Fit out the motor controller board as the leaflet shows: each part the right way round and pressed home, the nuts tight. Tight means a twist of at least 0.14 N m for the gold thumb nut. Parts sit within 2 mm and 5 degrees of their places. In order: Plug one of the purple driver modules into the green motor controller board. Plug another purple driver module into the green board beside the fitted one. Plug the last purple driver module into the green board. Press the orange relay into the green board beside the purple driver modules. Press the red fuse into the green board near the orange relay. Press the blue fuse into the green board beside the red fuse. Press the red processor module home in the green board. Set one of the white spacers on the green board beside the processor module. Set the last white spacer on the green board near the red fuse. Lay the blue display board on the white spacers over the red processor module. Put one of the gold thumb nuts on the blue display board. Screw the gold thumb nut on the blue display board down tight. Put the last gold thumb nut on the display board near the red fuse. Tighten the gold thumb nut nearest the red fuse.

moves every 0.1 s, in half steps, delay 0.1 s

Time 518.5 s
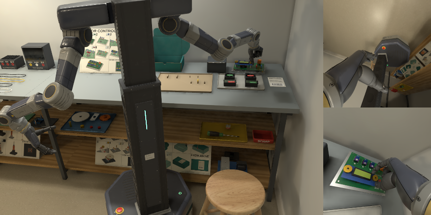C531 R629678669501600503552497586005t501533624i530561626m507545570r490541562l478541557e565628588 L353707525577538552507415552096t515512623i521394624m504394625r487393622l472396602e386635496

Rt510512498i493485495
Rt511507499i494489497
hold
Rt511506498i494491496
Ri494490496
Rt513507497i494490495
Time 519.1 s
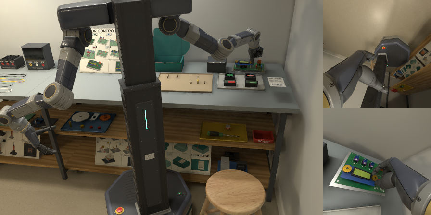C531 R630678669501600503552497586000t504537624i527558626m507545570r490541562l478541557e565628588 L353707525577538552507415552096t515512623i521394624m504394625r487393622l472396602e386635496

Rt513508497i494490495
Rt514508497
Ri496489496
Rt514509498
Rt510507498i499490497
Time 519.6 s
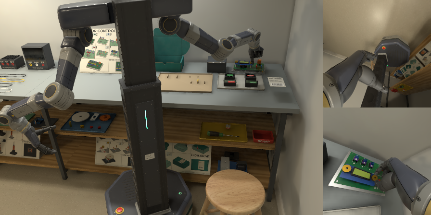C531 R630679669501600503552497586002t507535623i519560625m507545570r490541562l478541557e565628588 L353707525577538552507415552096t515512623i521394624m504394625r487393622l472396602e386635496

Rt510500500i499497499
Rt509493501i498504500
Rt509491501i499505500
hold
Rt501497500
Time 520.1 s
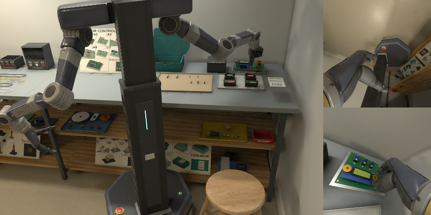C531 R629678669500600503552497586011t515529624i515564625m507545570r490541562l478541557e565628588 L353707525577538552507415552096t515512623i521394624m504394625r487393622l472396602e386635496

Ri501501500
hold
Ri499500500m500500501
Rt499501501i499501500m499499504r500500502l500500501
hold
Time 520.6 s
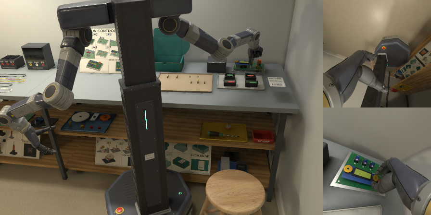C531 R629679669500600503552498586015t516526624i516566625m507545570r490541562l478541557e565628588 L353707525577538552507415552096t515512623i521394624m504394625r487393622l472396602e386635496

Rt499497501i500504500r500500502l500500501
R500494500r500500502
R500488500t500497500m500500501l500499501
R500484498r500499501
R498484498
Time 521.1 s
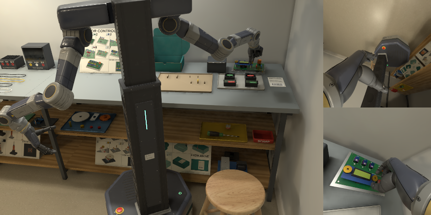C531 R629677669500600503552498586019t515524625i515570625m506544574r490541565l478540558e565628588 L353707525577538552507415552096t515512623i521394624m504394625r487393622l472396602e386635496

R498490500l501499501
hold
hold
hold
Rt500496501i500505501m500500504
Rt500486502i500517502m499502520
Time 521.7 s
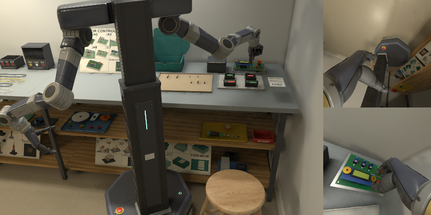C531 R629675669500600503552498586019t515523625i515570625m506544574r490540566l479539559e565627588 L353707525577538552507415552096t515512623i521394624m504394625r487393622l472396602e386635496

Rt500474501i503524501m498523542
Rt500470498i507527498m498555545
Rt500478496i506518497m500554529
Ri506511498m502540509
Ri503505499m502518500
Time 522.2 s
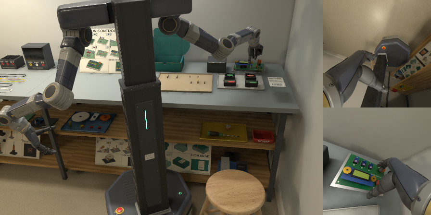C531 R629675669500600503552498586093t515491624i522603625m504595626r490540566l479539559e565627588 L353707525577538552507415552096t515512623i521394624m504394625r487393622l472396602e386635496

hold
hold
R498498498498496500500t500511502i500495501m500494500
R498498498496492499500t500518502i500487501m500488500
R498498500496490499500t500516501
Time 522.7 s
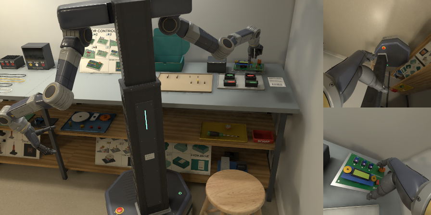C531 R629675669500600502550499587094t515493624i524601626m506603626r490540566l479539559e566627588 L353707525577538552507415552096t515512623i521394624m504394625r487393622l472396602e386635496

R500498500498490500500t500511500m500489500
R502498498500492500500t500511500i500493499m500488500
R500498498502492500500t500514500i500490500m500488500
R498500498500490500500t500514500i500489500m500488500
R498502500500490500500t500510500i500489500m500488500
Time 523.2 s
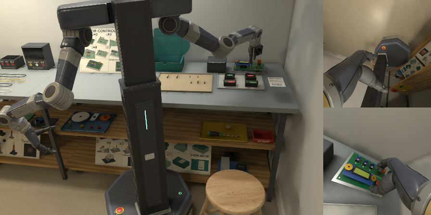C531 R629675669500600501542499591054t515516625i524585626m506584626r490540566l479539559e566626589 L353707525577538552507415552096t515512623i521394624m504394625r487393622l472396602e386635496

R500502500500492500500t500507500i500489500m500488500
R500504500500492500500t500502500i500489500m500494500
R498506500500490500500t500502500i500494500m500495500
R498506500500490500500t500501499i500499499m500498499
R500506498t500507499i500498499m500496499r500500499l500500499
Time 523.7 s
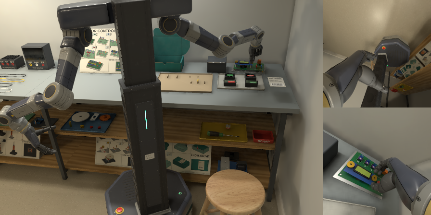C531 R629677669500600500534500594032t515524625i524570626m506571626r490540566l479539559e566625591 L353707525577538552507415552096t515512623i521394624m504394625r487393622l472396602e386635496

R500506498t500502500m500499500r500501500l500501500
R498506498t500505499i500495500m500498500r500500499l500500499
R498504500t500497500i500500501m501500500r500500501l500500501
hold
Rm500501500
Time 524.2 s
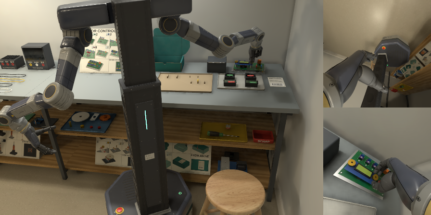C531 R629679669500600500532500595026t515527624i524568625m506568625r490540566l479539559e566625591 L353707525577538552507415552096t515512623i521394624m504394625r487393622l472396602e386635496

hold
hold
Rt500504500i500494499m500496500
hold
Ri500494499m500496500
Rt500503500i500496500m500496500
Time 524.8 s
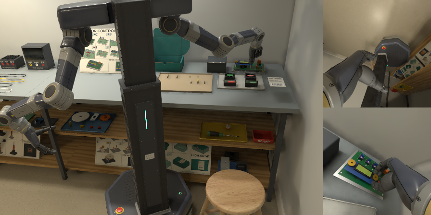C531 R629678669500600500532500595022t515528624i524564625m506566625r490540566l478539560e566625592 L353707525577538552507415552096t515512623i521394624m504394625r487393622l472396602e386635496

Rt500503500i500499500m500496500
R498500500t500503500i500502500m500496500
Rt500503500i500502500m500496500
Rt500499500i500501500m500501500
Rt501508498i499495499m500496498r500500498l500500499
Rt501515495i499491498m500493497r500500497l501500497
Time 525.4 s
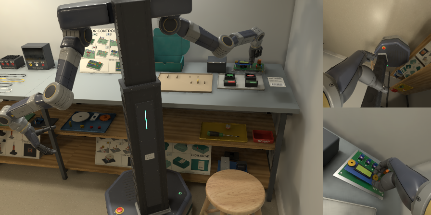C531 R629679669500600500532499595017t515531624i524565625m506561626r490540566l478539560e566625592 L353707525577538552507415552096t515512623i521394624m504394625r487393622l472396602e386635496

Rt502518494i499491497m500491496
Rt502520493i499491497m499491496r500500497l501501497
R498498500500502500500t502520493i498490497m499490496r500500497l501500497
R498498500500508500500t502521492r500500497
R498498500500516500500r500500497l500500498
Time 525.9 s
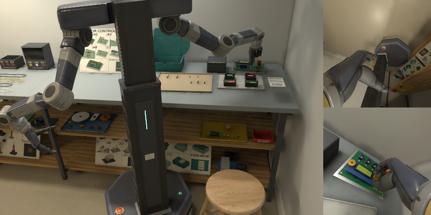C531 R629679669500600500533500594013t515533624i524562625m506560624r490540562l479540556e566625592 L353707525577538552507415552096t515512623i521394624m504394625r487393622l472396602e386635496

R500498500500524500500r500500497l500500498
R500498500500530500500
R500498500500530500500r500501498l500501498
R500498502500530500500t505521492
R500498502500530500500t506522492i498490497m500489495r499501498e493510497
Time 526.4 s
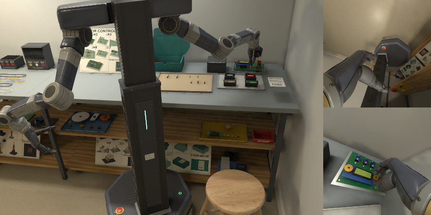C531 R629679669500600500553500585012t512533623i523561625m506560625r491540558l479540553e565627588 L353707525577538552507415552096t515512623i521394624m504394625r487393622l472396602e386635496

R500498500500528500500t508526490i498488496m500488494r499501499l500501499
R498498500500522498500t509529487i498487495m500486493
R498498500500514498500t510530486m499485492r500502499l500501499
Ri498487495
hold
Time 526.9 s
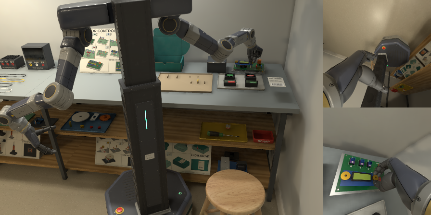C531 R629679669501600500570499571012t511534623i524560625m507560625r490542557l478541551e564629587 L353707525577538552507415552096t515512623i521394624m504394625r487393622l472396602e386635496

hold
Rt510529487i496485494m500489495
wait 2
R499498504500506500500
R499498504500512500500
R497496505500514500500t511529486i498484493m500491495
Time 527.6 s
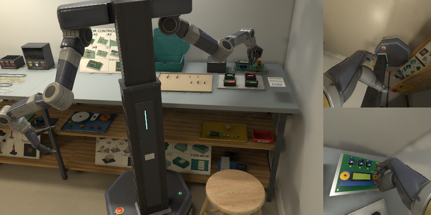C531 R629679669501600500572499569010t512535623i523562625m505556623r490543556l478542551e564629587 L353707525577538552507415552096t515512623i521394624m504394625r487393622l472396602e386635496

R497496505500514500500
R497498505500512500500
R497496507500512500500
R497496507
hold
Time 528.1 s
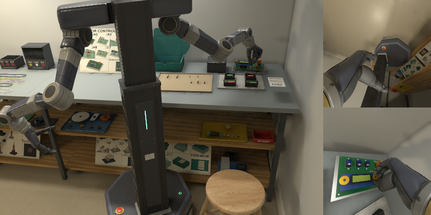C531 R629679669501600500580500560009t512535623i525561625m505556623r490543556l478542551e564629588 L353707525577538552507415552096t515512623i521394624m504394625r487393622l472396602e386635496

Rt513529486i496483493m501492496
hold
R497496507502500500500
R497496507
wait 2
R498500500500500500500t514529486i496482493m499492496
hold
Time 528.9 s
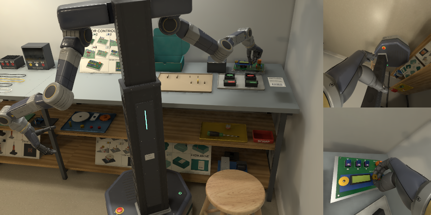C531 R629679668501600500581499559009t512535623i525561624m506556623r490543556l478542551e564629588 L353707525577538552507415552096t515512623i521394624m504394625r487393622l472396602e386635496

hold
hold
R500500500
Ri495480492m500494497
hold
hold
